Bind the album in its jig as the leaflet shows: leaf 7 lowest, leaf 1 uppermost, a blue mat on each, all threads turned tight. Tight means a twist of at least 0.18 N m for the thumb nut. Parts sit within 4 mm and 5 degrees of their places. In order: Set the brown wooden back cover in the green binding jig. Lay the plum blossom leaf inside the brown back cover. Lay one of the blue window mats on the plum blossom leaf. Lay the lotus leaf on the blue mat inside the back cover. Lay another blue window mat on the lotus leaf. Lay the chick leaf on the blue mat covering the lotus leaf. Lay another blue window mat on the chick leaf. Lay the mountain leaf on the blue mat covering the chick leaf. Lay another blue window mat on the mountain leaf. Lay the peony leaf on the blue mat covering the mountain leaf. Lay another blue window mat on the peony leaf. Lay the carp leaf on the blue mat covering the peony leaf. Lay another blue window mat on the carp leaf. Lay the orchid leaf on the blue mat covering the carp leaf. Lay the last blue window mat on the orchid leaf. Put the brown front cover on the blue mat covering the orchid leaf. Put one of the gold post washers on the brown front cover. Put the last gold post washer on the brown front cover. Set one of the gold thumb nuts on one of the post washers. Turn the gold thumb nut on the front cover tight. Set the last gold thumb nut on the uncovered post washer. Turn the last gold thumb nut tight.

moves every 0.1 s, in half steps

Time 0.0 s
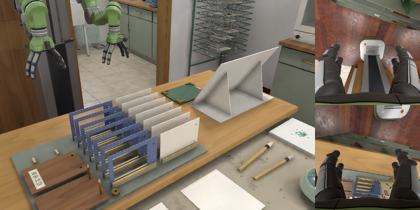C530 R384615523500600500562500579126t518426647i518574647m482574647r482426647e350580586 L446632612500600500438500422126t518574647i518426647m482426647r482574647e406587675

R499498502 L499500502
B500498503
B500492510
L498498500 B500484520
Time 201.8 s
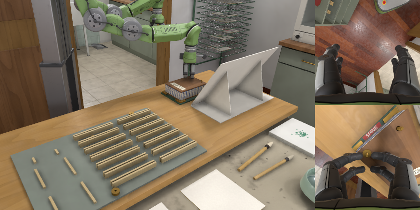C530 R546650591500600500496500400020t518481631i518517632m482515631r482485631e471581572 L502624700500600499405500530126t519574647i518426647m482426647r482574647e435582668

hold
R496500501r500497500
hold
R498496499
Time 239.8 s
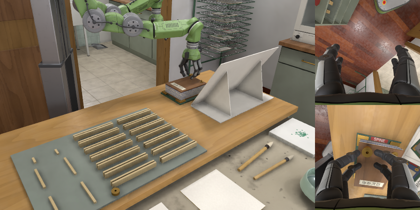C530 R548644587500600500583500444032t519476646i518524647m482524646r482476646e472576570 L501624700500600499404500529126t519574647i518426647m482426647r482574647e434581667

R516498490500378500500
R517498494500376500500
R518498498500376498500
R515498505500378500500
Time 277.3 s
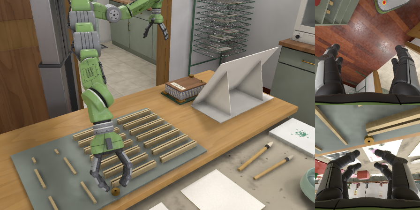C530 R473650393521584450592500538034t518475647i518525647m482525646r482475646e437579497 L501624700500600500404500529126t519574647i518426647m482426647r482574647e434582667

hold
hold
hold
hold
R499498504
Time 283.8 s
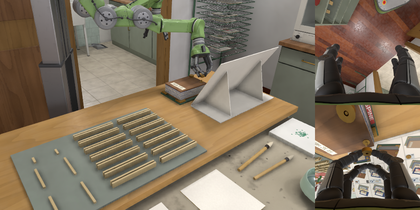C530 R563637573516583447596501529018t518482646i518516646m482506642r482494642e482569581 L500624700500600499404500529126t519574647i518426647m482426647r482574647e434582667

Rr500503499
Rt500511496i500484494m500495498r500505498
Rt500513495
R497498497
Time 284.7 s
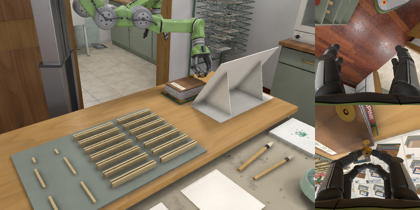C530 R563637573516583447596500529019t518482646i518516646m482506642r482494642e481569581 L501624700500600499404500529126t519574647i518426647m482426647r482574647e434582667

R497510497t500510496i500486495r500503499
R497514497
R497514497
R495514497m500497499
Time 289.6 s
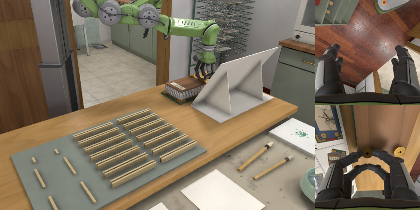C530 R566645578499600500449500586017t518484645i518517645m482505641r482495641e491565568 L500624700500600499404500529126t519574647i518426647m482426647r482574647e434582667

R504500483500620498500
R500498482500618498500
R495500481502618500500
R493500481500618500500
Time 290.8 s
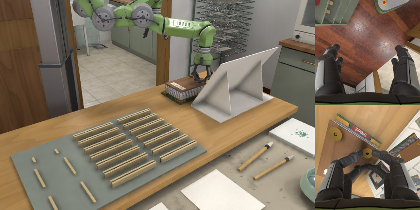C530 R560645571500600500590500457017t518484645i518517645m482505641r482495641e485564564 L500624700500600499404500529126t519574647i518426647m482426647r482574647e434582667

R482500510500618502500
R484500512500620502500
R487500515500620500500
R490500517498618500500
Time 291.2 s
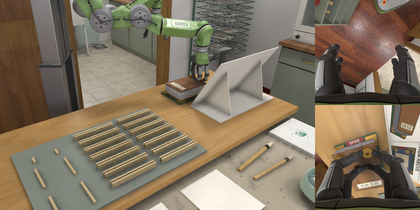C530 R557645574500600500526500403017t518484645i518517645m482505641r482495641e482565565 L501624700500600499404500529126t519574647i518426647m482426647r482574647e434582667

R496500517500618500500
R500500516500618500500t500528486i500460476m500474483r500526483
R501500512500590500500t500514494i500479491m500486493r500514493
R501498504500544502500t500500499i500500501m500499500r500501500
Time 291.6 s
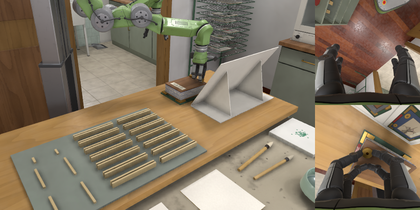C530 R558645578500600499457500410018t518483645i518517645m482505642r482495642e483565567 L500624700500600499404500529126t519574647i518426647m482426647r482574647e434582667

Rt500499500i500501500m500501500r500499500e495548497
R498500499t500499500i500501500m500501500
Rt500499499i500501499m500501499r500499499e489552498
Rt500498500i500503500m500502500r500498500e489550498
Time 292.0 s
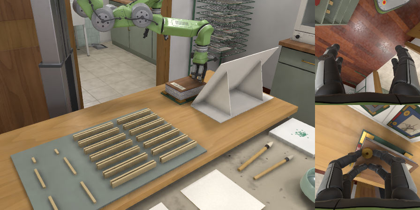C530 R558646578499600500456499410023t518480645i518519646m482508642r482493642e483565567 L501624700500600499404500529126t519574647i518426647m482426647r482574647e434582667

Rt500497500i500504500m500503500r500497500e490550500
Ri500502500e490550500
Ri500501500m500508502r500491502e490550500
Rt500499501i500501501m500510504r500489504e490550500
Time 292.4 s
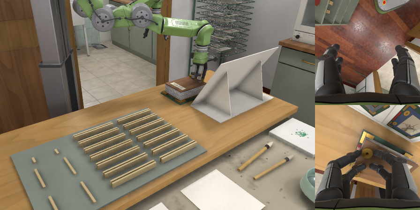C530 R558646578499600500456500410029t518478645i518522646m482513643r482487643e483565567 L501624700500600499404500529126t519574647i518426647m482426647r482574647e434582667

Rt500499501m500511504r500489504e490550500
Rt500499501i500501501e490550500
Ri500501500m500505501r500496501e490550500
Re490550500
Rr500498500e490550500
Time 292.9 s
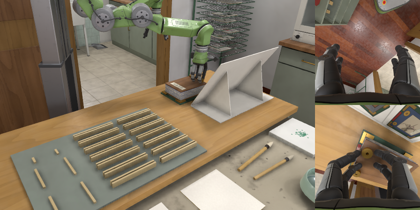C530 R558646578499600500456500410032t518477646i518524646m482523646r482477646e483565567 L501624700500600499404500529126t519574647i518426647m482426647r482574647e434582667

Re490550500
Re490550500
R496496499
hold
Re489550498
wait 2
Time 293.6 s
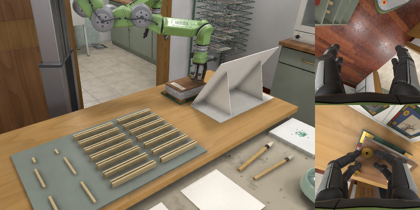C530 R557645578499600500456500410032t518477646i518524646m482523646r482476646e483565567 L501624700500600499404500529126t519574647i518426647m482426647r482574647e434582667

R496496493501452498500
R494494485501402498500
R495496479500378500500
R499496478500378500500
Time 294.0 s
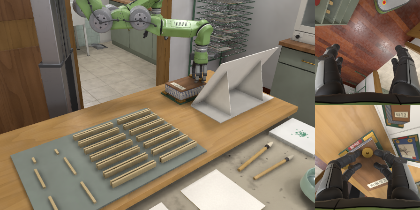C530 R557645575500600500521500402032t518477646i518524646m482523646r482476646e482567566 L500624700500600499404500529126t519574647i518426647m482426647r482574647e434582667

R506498480500376500500
R508500484500376500500
R511498487500378498500
R514498489500378498500
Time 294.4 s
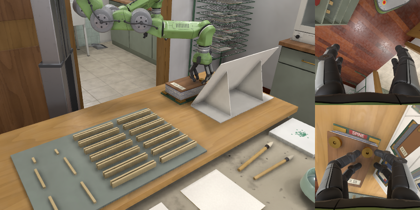C530 R560645572500600500589500454032t518477646i518524646m482523646r482476646e483570564 L501624700500600499404500529126t519574647i518426647m482426647r482574647e434582667

R517498492500376500500
R518498496500376500500
R517498502500378500500
R516498506500378498500
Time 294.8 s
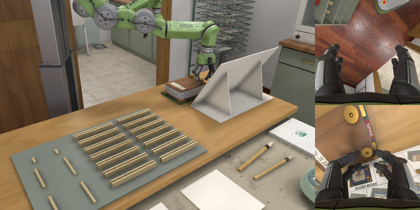C530 R564645571500600500592500540032t518477646i518524646m482523646r482476646e487570564 L501624700500600500404500529126t519574647i518426647m482426647r482574647e434582667

R513498511500376498500
R509498512500376500500
R508496515500378500500
R504498518500378500500
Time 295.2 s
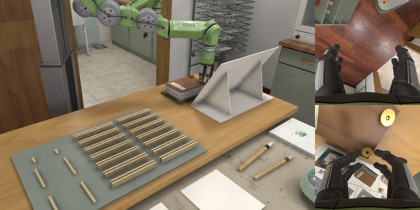C530 R566645574500600500528500596032t518477646i518524646m482523646r482476646e490570566 L501624700500600500404500529126t519574647i518426647m482426647r482574647e434582667

R498498519500378498500
R494498520500376498500
R490498519500378500500
R485498516500378500500
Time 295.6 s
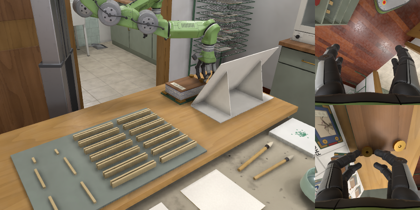C530 R566645578500600500443500582032t518477646i518524646m482523646r482476646e490572568 L501624700500600499404500529126t519574647i518426647m482426647r482574647e434582667

R482500512500378500500
R480500509500376500500
R479498505500376500500
R478498501500378500500t500502500i500497500m500498500r500502500
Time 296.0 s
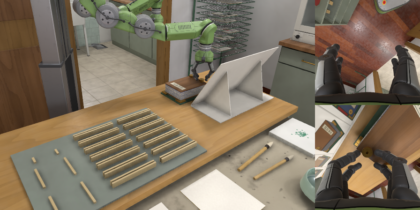C530 R562645580500600500400500508032t518477646i518524646m482523646r482476646e486577568 L501624700500600499404500529126t519574647i518426647m482426647r482574647e434582667

R479500497500378500500t500508500i500492500m500492500r500508500
R480502492500386500500t500506500i500494500m500495500r500505500
R488502493500426500500t500508497i500488496m500488496r500512496
R495500497500478500500t500518492i500473487m500474488r500526488
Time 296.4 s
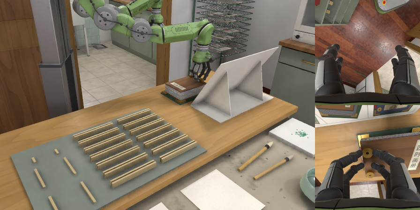C530 R559645579500600500416500446020t518483646i518518646m482513644r482487644e483582568 L500624700500600499404500529126t519574647i518426647m482426647r482574647e434582667

R504500501500544500500t500529484i500460475m500463477r500537477
R512500505500594500500t500530483i500459474m500470480r500530480
R515500505500618500500t500530483i500458474m500472482r500528482
R516500500500622500500t500530484
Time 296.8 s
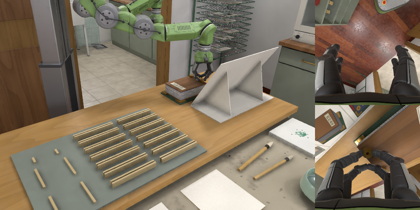C530 R562646580500600500400500508017t518484645i518517645m482505641r482495641e485578568 L501624700500600500404500529126t519574647i518426647m482426647r482574647e434582667

R515498494500624500500
R514498490500624500500
R514500489500624498500
R509500486500624498500
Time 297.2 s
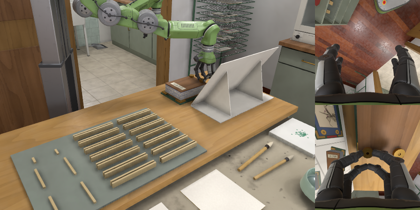C530 R566646578500600500443500582017t518484645i518517645m482505641r482495641e490571568 L500624700500600500404500529126t519574647i518426647m482426647r482574647e434582667

R506498482502624500500
R502500481502622500500
R497500480500622500500
R493498481500624500500
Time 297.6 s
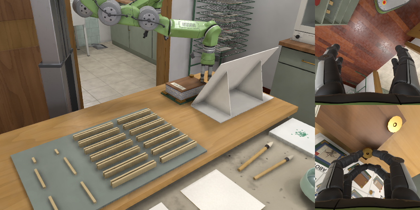C530 R566646574500600500528500596017t518484645i518517645m482505641r482495641e491567566 L500624700500600500404500529126t519574647i518426647m482426647r482574647e434582667

R490500482500624500500
R486500483500624500500
R482500486500624500500
R481500490500622500500
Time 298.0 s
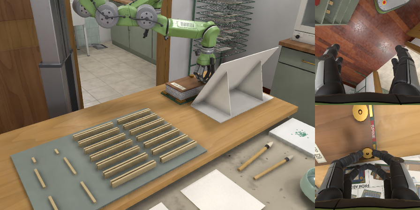C530 R564646571500600500592500539017t518484645i518517645m482505641r482495641e489565565 L500624700500600499404500529126t519574647i518426647m482426647r482574647e434582667

R480500494500624500500
R479500497500624500500
R478500501500624500500
R481500507500622500500
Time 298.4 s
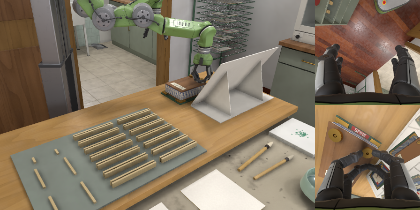C530 R560646572500600501589500454017t518484645i518517645m482505641r482495641e485564564 L500624700500600499404500529126t519574647i518426647m482426647r482574647e434582667

R482500510500622500500
R484500512500624500500
R487500515500624500500
R492500516500624502500
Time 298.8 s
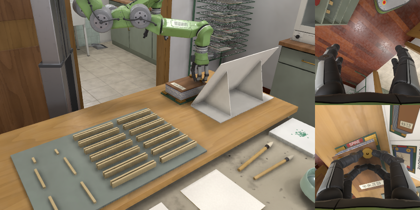C530 R557646575501600500520500402017t518484645i518517645m482505641r482495641e482565565 L501624700500600499404500529126t519574647i518426647m482426647r482574647e434582667

R498500517500624502500
R502500516500614502500t501523489i499467483m500478487r500522487
R500500508500574500500t500508497i500488496m500492496r500508496
R499498502t500499500i500500501m500501500r500499500
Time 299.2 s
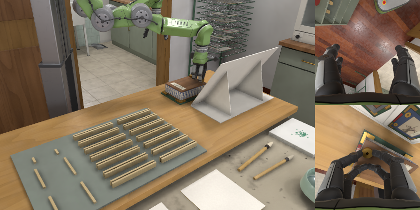C530 R558646578500600500456500410019t518483646i518517646m482506642r482494642e483565567 L500624700500600499404500529126t519574647i518426647m482426647r482574647e434582667

Rt500499500i500501500
R498500499500500500500t500499500i500502500m500501500r500499500
Rt500499500m500501500r500499500
Rt500496500i500504500m500507501r500493501
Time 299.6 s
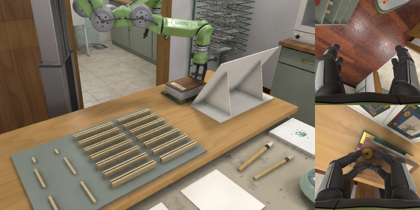C530 R558646578500600500456500410024t518480646i518520646m482508642r482492642e483565567 L501624700500600499404500529126t519574647i518426647m482426647r482574647e434582667

Rt500494500i500505500m500512503r500489503
Rt501496500i500504500m500512503r500488503
Rt501499500i500501500m500510503r500490503
hold
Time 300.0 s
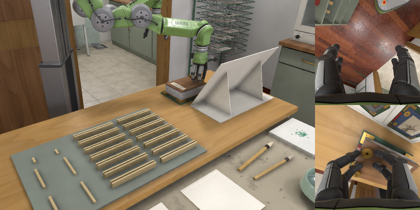C530 R558646578500600500456500410032t519476646i518524646m482521646r482479645e483565567 L501624700500600499404500529126t519574647i518426647m482426647r482574647e434582667

Rr500496501
Rt500500501i500500501m500502501r500498501
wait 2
R496494493500452500500
R492492485500402500500
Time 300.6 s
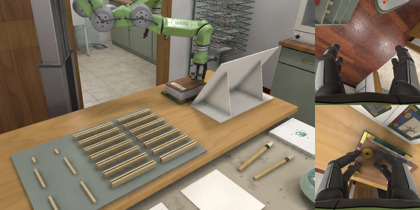C530 R558645577500600500467500406032t519476647i518524647m482524647r482476647e483565567 L501624700500600499404500529126t519574647i518426647m482426647r482574647e434582667

R495494479500378500500
R499498478500376500500
R504498481500378500500
R508498482500378500500
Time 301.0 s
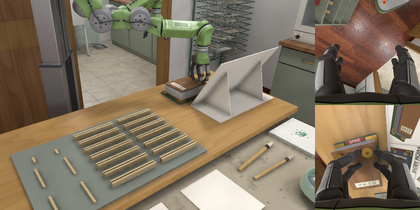C530 R558645573500600500552500414032t519476647i518524647m482524647r482476647e482568565 L500624700500600499404500529126t519574647i518426647m482426647r482574647e434582667

R511500485500378500500
R514498489500376500500
R515498494500376500500
R518498498500376498500
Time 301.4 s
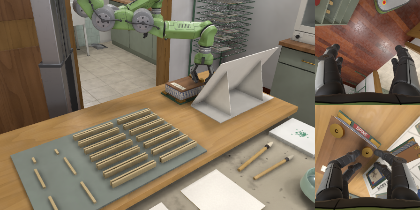C530 R561645571499600500599501486032t519476647i518524647m482524647r482476647e485570564 L501624700500600499404500529126t519574647i518426647m482426647r482574647e434582667

R517498502500378498500
R515498505500378500500
R514496509500378500500
R511498514500376500500
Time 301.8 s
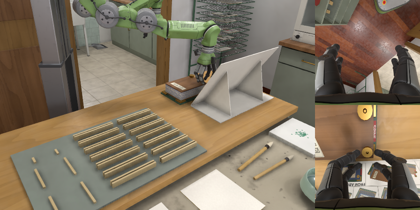C530 R565645572500600500574500567032t519476647i518524647m482524647r482476647e489569565 L501624700500600500404500529126t519574647i518426647m482426647r482574647e434582667

R508498517500376500500
R502498518500376500500
R498498519502376500500
R494498518502378500500
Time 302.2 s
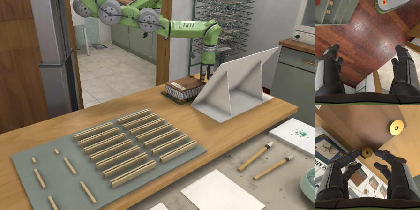C530 R567645576500600500494500600032t519476647i518524647m482524647r482476647e491570567 L501624700500600499404500529126t519574647i518426647m482426647r482574647e434582667

R490498517500378498500
R485498516500378498500
R483498514500378500500
R482498510500378500500
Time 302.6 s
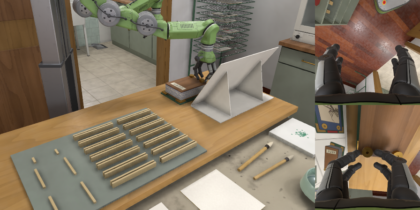C530 R565645579500600500420500559032t519476647i518524647m482524647r482476647e488574568 L500624700500600499404500529126t519574647i518426647m482426647r482574647e434582667

R479500505500376500500
R478500501500376500500t500504500i500496500m500497500r500503500
R476500495500378500500t500509500i500491500m500491500r500508500
R480500492500386500500t500504499i500495499m500495499r500505499
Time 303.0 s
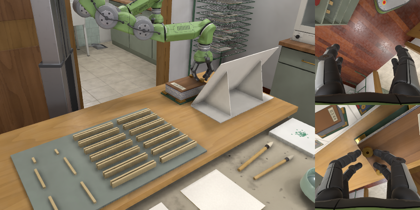C530 R561645580500600500403500475024t519480647i518520647m482521647r482479647e484580568 L501624700500600499404500529126t519574647i518426647m482426647r482574647e434582667

R488500493500426500500t500514495i500480493m500480493r500520493
R495502497500478500500t500524488i500466482m500467483r500533483
R504502501500544500500t500531483i500457472m500462475r500538475
R512502505500594500500m500472480r500528481
